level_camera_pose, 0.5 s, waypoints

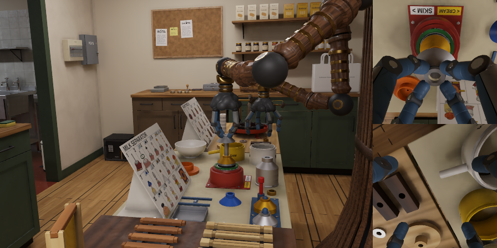R 409 417 1919, 1 100 0, -99 1 -15, 148, tips 0 -84 179, 84 0 179, 0 84 179, -83 0 179. L 161 338 1510, 0 100 0, 55 0 -83, 30, tips 0 24 179, 25 0 178, 0 -25 178, -25 0 178. Base. Camera 1337, -1 19 98, 100 3 0
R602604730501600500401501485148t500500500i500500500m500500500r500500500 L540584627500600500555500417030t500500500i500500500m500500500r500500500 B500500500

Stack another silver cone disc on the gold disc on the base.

R602604730501600500401501485149 L540602627500600500555500417015t500496498i495500497m500506497r504499498
